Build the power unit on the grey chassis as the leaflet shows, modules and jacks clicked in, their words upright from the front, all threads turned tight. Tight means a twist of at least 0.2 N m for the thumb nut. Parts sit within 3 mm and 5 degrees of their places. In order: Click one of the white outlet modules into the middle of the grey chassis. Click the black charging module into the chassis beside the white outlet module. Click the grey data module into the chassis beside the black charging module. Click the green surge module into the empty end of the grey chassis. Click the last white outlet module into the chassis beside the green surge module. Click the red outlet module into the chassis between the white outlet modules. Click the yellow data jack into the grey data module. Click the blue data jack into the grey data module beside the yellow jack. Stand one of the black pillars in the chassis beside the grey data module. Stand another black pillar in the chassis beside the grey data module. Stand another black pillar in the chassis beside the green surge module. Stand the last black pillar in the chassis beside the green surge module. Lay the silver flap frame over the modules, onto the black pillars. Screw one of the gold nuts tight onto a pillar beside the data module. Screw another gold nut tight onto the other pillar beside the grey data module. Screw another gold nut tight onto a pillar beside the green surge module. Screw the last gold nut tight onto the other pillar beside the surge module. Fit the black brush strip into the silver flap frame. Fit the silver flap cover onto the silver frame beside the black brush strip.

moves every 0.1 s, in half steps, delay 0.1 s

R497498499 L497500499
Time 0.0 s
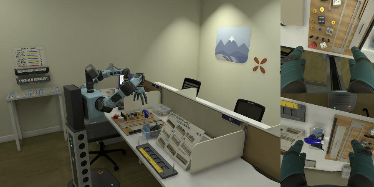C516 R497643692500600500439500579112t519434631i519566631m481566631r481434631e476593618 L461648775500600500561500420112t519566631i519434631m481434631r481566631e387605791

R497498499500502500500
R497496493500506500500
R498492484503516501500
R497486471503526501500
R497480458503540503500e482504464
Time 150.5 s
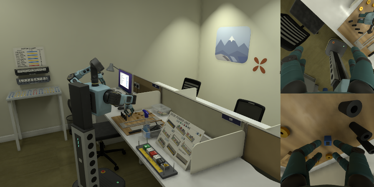C516 R464716798507597525403500525028t519478631i519522631m481522631r481478631e476645711 L387631793500600501591500459112t519566631i519434631m481434631r481566631e320612788

Rt500506500i500496500m500495500r500505500
hold
Rt500506500i500496500m500495500
Rt500506500i500496500m500494500r500505500
Rt500506500i500496500m500495500r500505500
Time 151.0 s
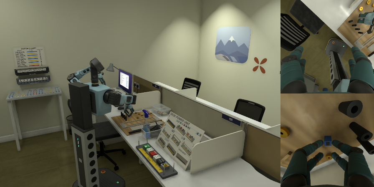C516 R464716798507597525403500525019t519484631i519519631m481517631r481482631e476645711 L387631793500600500591500459112t519566631i519434631m481434631r481566631e320612788

Rt500503500i500496500m500495500
Rt500500499i500501500m500495500r500505500
Rt500503499i500498500m500498500r500501500
Rt500514494i500482493m500484492r500516493
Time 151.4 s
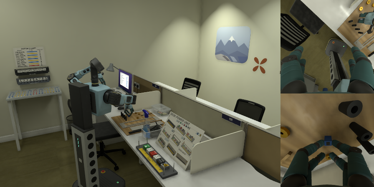C516 R464716798507597525403500525016t519486632i519518631m481512631r481487631e476645711 L387631793500600501591500459112t519566631i519434631m481434631r481566631e320612788

Rt500523488i500467482m500471481r500529482
Rt500528483i500458472m500465473r500535474
Rm500470476r500530477
Rm500470477r500530477
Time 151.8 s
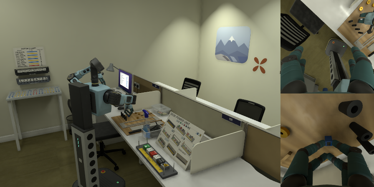C516 R464716798507597525403500525011t519490630i519517631m481504628r481494628e476645711 L387631793500600500591500459112t519566631i519434631m481434631r481566631e320612788

Rt500526485
Ri500458472
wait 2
R499476496
R500450494500502500500
R509418484500510500500e541456489
R519394467500520500500
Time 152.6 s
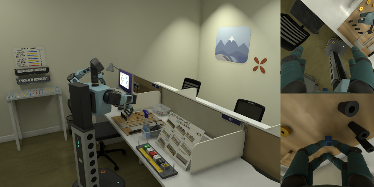C516 R464713798507597525403500525011t519490630i519517631m481504628r481495628e477644711 L387631793500600500591500459112t519566631i519434631m481434631r481566631e320612788

R536380439500530500500
R553376411501538502500
R570382387501542502500
R580392375498544501500
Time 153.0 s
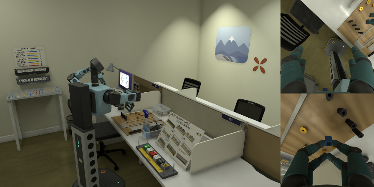C516 R469696791510596524407500538011t519490630i519517631m481504628r481495628e489635705 L387631793500600500591500459112t519566631i519434631m481434631r481566631e320612788

R583398367498546501500e589452399
R585402364496546501500e580450392
R586404362496546501500i500458471
R586406362496546501500
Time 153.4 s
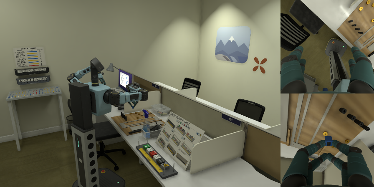C516 R481680772515596522419499558011t519490630i519517631m481504628r481495628e504628689 L387631793500600500591500459112t519566631i519434631m481434631r481566631e320611788

R586404362496546500500
R586404362497546499500
R586406362497546499500
R588406361498546501500e518466375
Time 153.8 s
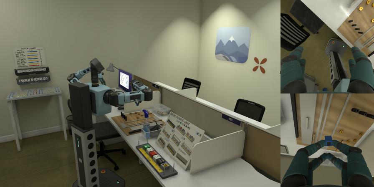C516 R494666751519596518435499576011t519490630i519517631m481504628r481495628e513622670 L387631793500600500591500459112t519566631i519434631m481434631r481566631e320612788

R587410359496546501500e509470379
R589414358496546501500t500525486i500458470e501476380
R589426354496546501500e491482377
R594438350497546499500
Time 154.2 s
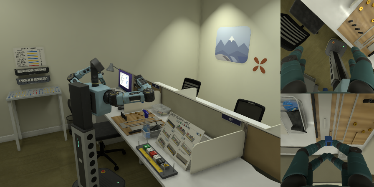C516 R507652729523597513455499589011t519490630i519517631m481504628r481495628e515617651 L387631792500600500591500459112t519566631i519434631m481434631r481566631e320612788

R594454345497546499500
R595470341497546499500
R589492337498546501500
R581508333498548501500
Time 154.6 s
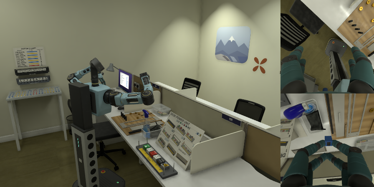C516 R522643706525597507477499597011t519490630i519517631m481504628r481495628e511617631 L387631792500600500591500459112t519566631i519434631m481434631r481566631e320612788

R566526328498548501500
R550540326497548499500
R535554325497546499500
R521564327497546499500e393524389
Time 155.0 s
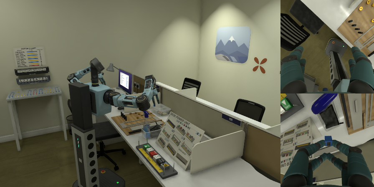C516 R533646680525597501502499600011t519490630i519517631m481504628r481495628e501621611 L387631792500600500591500459112t519566631i519434631m481434631r481566631e320612788

R513568328497546499500e384524401 Le501502502
R508572327498546501500e379524414
R506574328498546501500
R504576329498546501500
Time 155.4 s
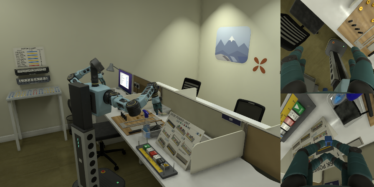C516 R536656654525597494526499597011t519490630i519517631m481504628r481495628e484624595 L387631792500600500591500459112t519566631i519434631m481434631r481566631e320612788

R504576329498546501500
R504574329497546499500e402510467
R504574329497546499500e411510475
R504574329499544498500e423512483
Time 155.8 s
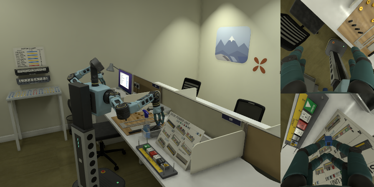C516 R537668628522597488548500588011t519490630i519517631m481504628r481495628e466626587 L387631792500600501591500459112t519566631i519434631m481434631r481566631e320612788

R504576329500544500500e440512489
R504574327500546500500
R504576327497546499500
R504574329497546499500
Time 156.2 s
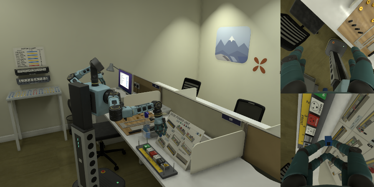C516 R538680602519597484567499574011t519490630i519517631m481504628r481495628e456628584 L387631792500600501591500459112t519566631i519434631m481434631r481566631e320612788

R506574333497544499500
R505574341497542499500e512522504
R503572359497538499500
R504568383497532499500
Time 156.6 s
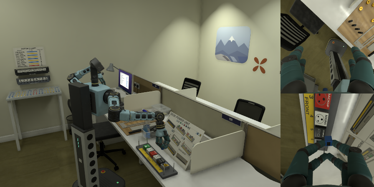C516 R538692576514597480583499556011t519490630i519517631m481504628r481495628e455630584 L387631792500600501591500459112t519566631i519434631m481434631r481566631e320612788

R502562418
R502552450497512499500
R500536477
hold
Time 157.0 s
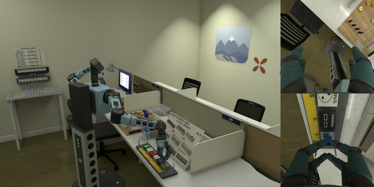C516 R539702561511597478590500544011t519490630i519517631m481504628r481495628e459633585 L387631792500600501591500459112t519566631i519434631m481434631r481566631e320612788

R499506496
Rt500525487i500458469
hold
hold
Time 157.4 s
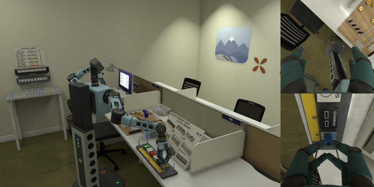C516 R539705559511597477590500543011t519490630i519517631m481504628r481495628e460634586 L387631792500600501591500459112t519566631i519434631m481434631r481566631e320612788

hold
hold
R499500503t500526485i500460471
R497500503
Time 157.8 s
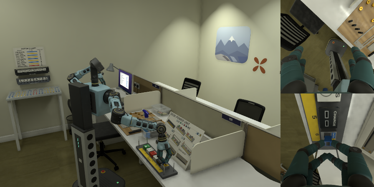C516 R539705559511597477590500543011t519488631i519516630m481504628r481495628e460634586 L387631792500600501591501459112t519566631i519434631m481434631r481566631e320612788

hold
hold
R498498501
hold
hold
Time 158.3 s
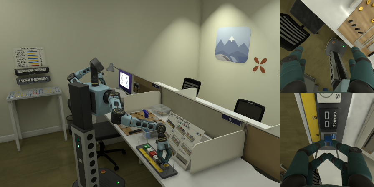C516 R539705560511597477590500543011t519488631i519516630m481504628r481495628e459634586 L387631792500600501591501459112t519566631i519434631m481434631r481566631e320612788

R498502501498500501500
R498506501497500503500
R498510501
R498510501497498503500
R498510501
